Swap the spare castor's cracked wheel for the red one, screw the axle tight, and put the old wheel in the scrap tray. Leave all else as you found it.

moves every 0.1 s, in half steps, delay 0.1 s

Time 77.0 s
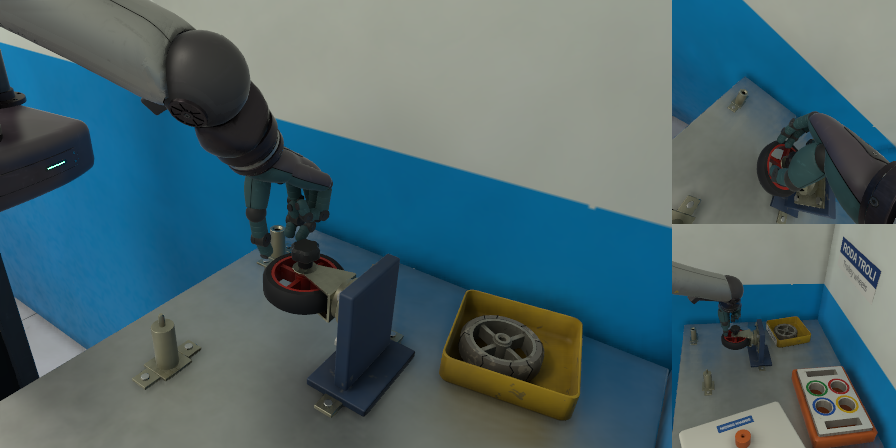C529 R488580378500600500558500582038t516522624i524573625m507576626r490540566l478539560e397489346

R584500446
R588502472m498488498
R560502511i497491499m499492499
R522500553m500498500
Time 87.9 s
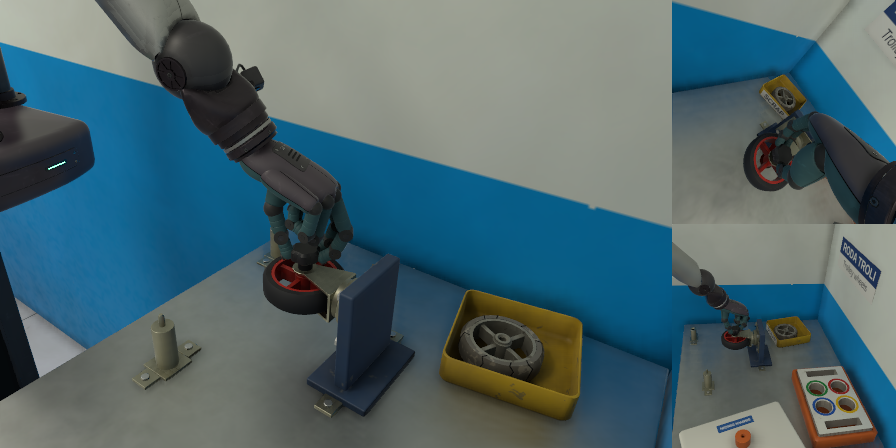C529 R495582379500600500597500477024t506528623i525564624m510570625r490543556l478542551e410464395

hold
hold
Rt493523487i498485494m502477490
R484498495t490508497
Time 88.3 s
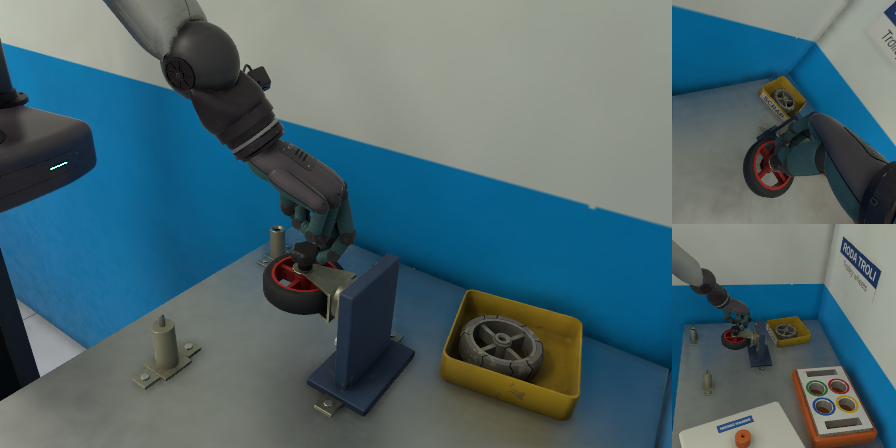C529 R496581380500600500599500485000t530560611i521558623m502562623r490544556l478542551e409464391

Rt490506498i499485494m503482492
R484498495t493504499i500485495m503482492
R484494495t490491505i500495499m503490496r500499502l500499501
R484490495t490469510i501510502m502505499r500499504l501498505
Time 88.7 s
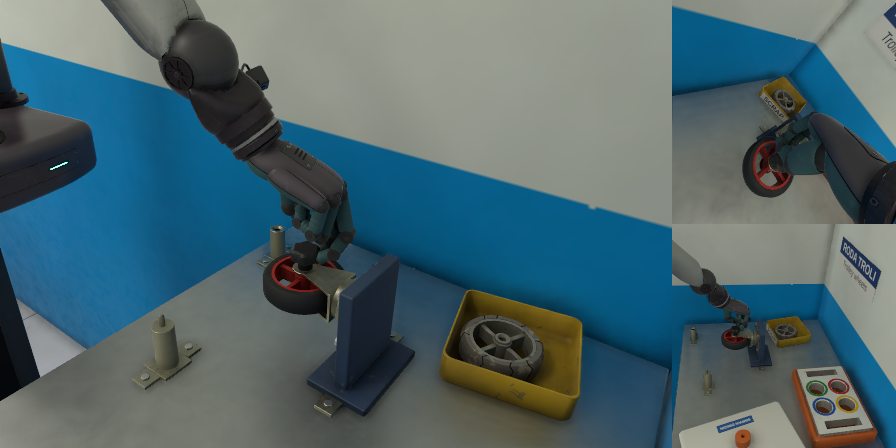C529 R496581379500600500599500485000t530559612i522559624m505563625r490543556l478542551e409464391

R485484496t490462510i501519502m501514500r500497509
R485480493t489461509i501519502m501514500
R480482487t488463507i501511501m501512501
R484482488t489480502i500503500m500504500r500500502l500500502
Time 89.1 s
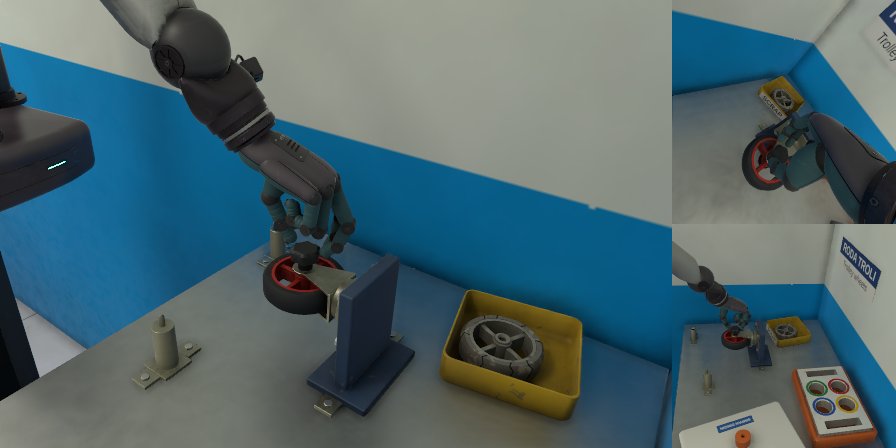C529 R494578378500600500599500484045t520519623i523579626m506578625r490540565l479540556e406463392

R486484492t495495501i500499499m500499500
Rt498504501m500498500r500500501
Rl500500502
hold
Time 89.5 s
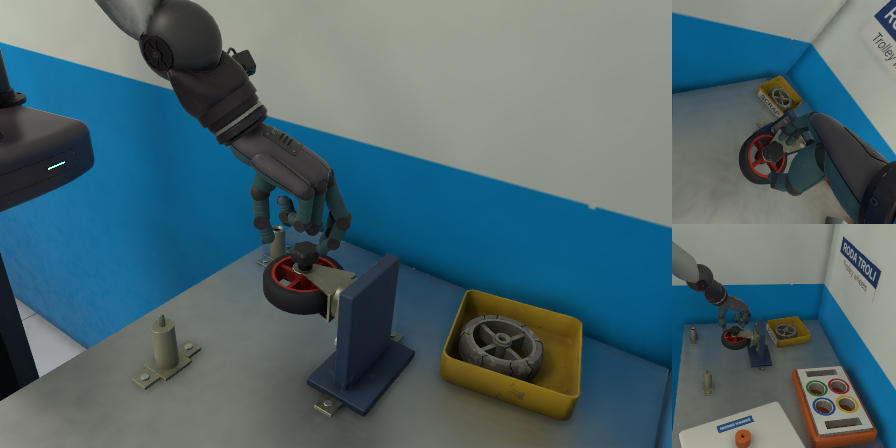C529 R492577377499600500599501484047t515515625i523578626m506577625r490540566l478540559e404462391

hold
R497480500t500496500i500504500m500504500l501499501
R494458501t500494500i500506500m500506500
R484432505t500484500i500516500m500516500
R470414507
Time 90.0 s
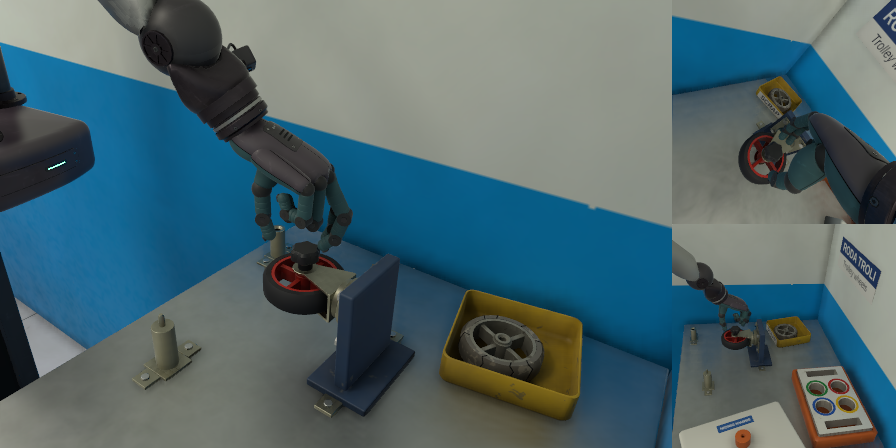C529 R492573378499600499599501484056t515511625i523582626m506582625r490540566l479539560e401460393

R456406511
R448406515
R448416515m500501500
R455430513
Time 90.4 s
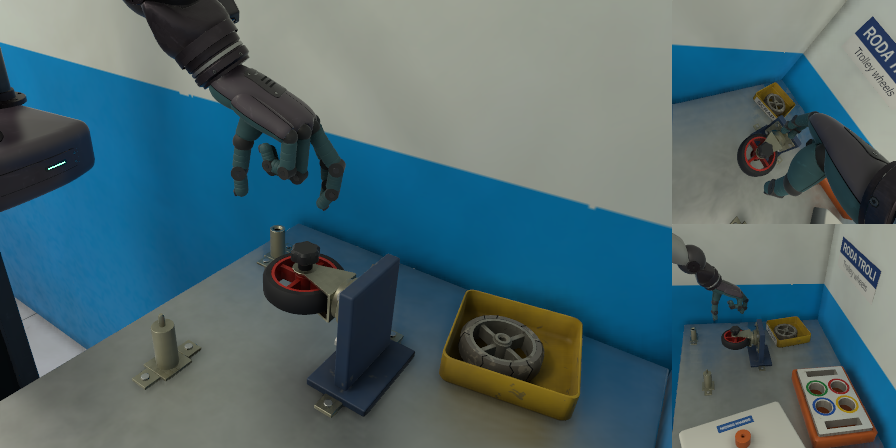C529 R485558380500600499599500484080t515499625i523594626m506594625r490540566l479539560e387455400

R465450509
R475466506
R485480503
hold
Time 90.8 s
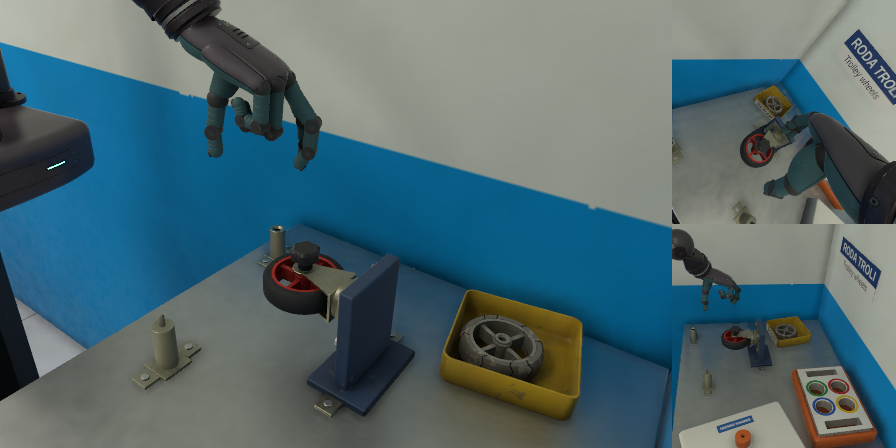C529 R481551381500600499599500484080t515499625i523594626m506594625r490540566l479539560e381454405

hold
hold
hold
hold
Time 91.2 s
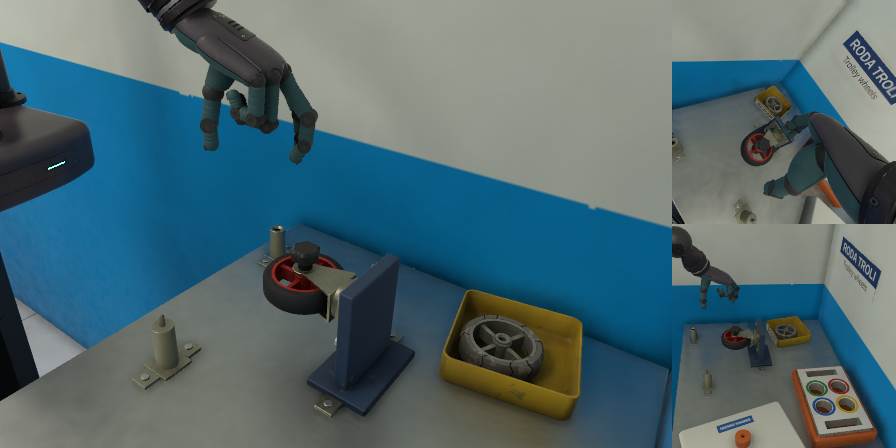C529 R480551381499600500599501484080t515499625i523594626m506594625r490540566l479539560e380454405

hold
hold
hold
hold
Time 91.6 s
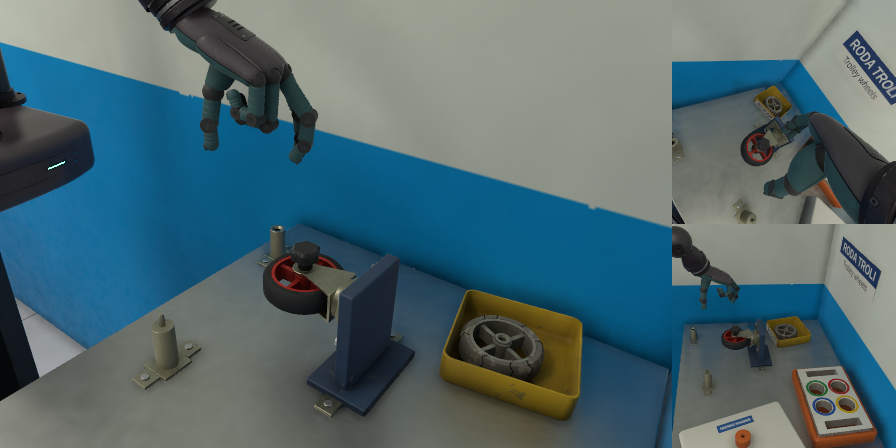C529 R480550381499600500599501484080t515499625i523594626m506594625r490540566l479539560e380454405

hold
hold
hold
hold
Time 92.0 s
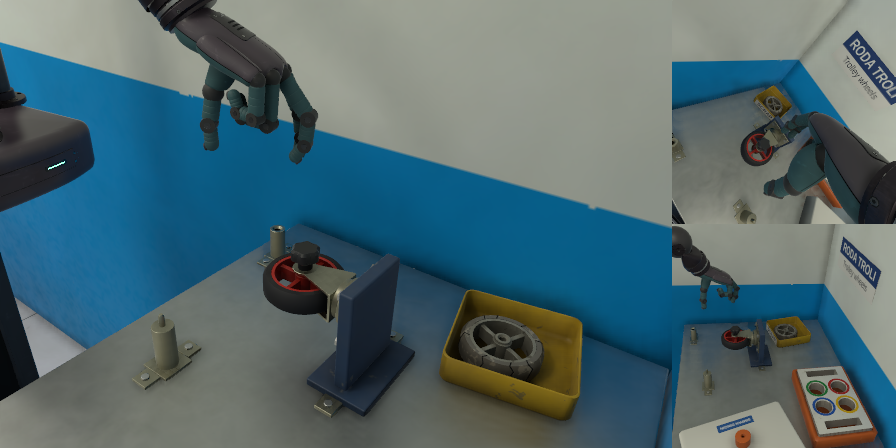C529 R480550381499600500599501484080t515499625i523594626m506594625r490540566l479539560e380454405

done
